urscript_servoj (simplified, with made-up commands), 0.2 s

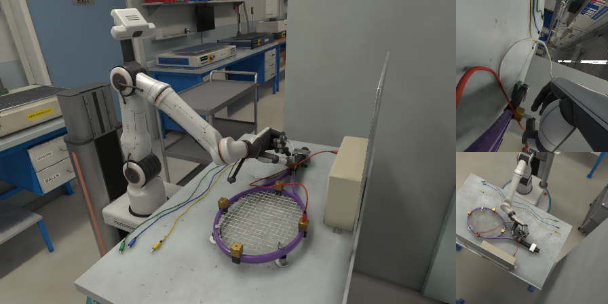R joints -3 -3 131 82 68 137, 594 242 93, 87 38 -31, -39 92 5, 9, tips 24 45 155, 25 89 157, 9 62 105, -14 57 93, -30 56 85. Torso joints 288. Base. Camera 870 -755 619, -43 79 -44, 89 46 -5
servoj([-0.0598, -0.0466, 2.2885, 1.4318, 1.1829, 2.3880])
rq_move(239)
set_thumb([0.024, 0.045, 0.155])
set_index([0.025, 0.089, 0.157])
set_middle([0.009, 0.062, 0.105])
set_ring([-0.014, 0.057, 0.093])
set_little([-0.030, 0.056, 0.085])
set_torso([0.288])
set_base([0.000, 0.000, 0.0000])

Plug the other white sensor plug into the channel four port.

servoj([-0.0274, -0.1389, 2.3526, 1.3786, 1.2164, 2.4064])
set_thumb([0.025, 0.046, 0.155])
set_index([0.025, 0.088, 0.157])
